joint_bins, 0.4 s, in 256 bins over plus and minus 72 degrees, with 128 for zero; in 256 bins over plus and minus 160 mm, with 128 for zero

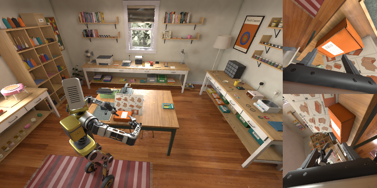R joints 57 64 -89 87 -1 46 -20, 467 -190 158, 29 94 -19, -23 -13 -97, 79. L joints 68 27 -84 114 42 -77 60, 449 5 162, 48 -25 -84, 46 89 0, 80. Torso joints 431. Base. Camera -264 -918 1234, 66 49 -56, 60 -80 0

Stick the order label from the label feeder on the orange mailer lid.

done
